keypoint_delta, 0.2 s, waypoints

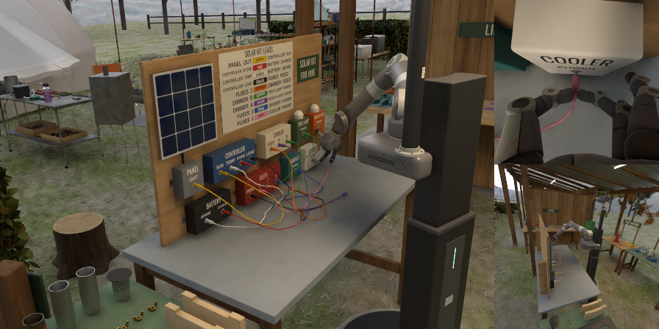R 341 801 2267, -39 87 29, 60 0 80, 5, tips 0 -17 158, 30 94 176, 0 12 161, -30 95 176. Base. Camera 851, -1 33 94, 100 4 0

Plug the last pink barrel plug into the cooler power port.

R500500499502499508496499499t500515491i500500500m500478486r500500500 B500500500
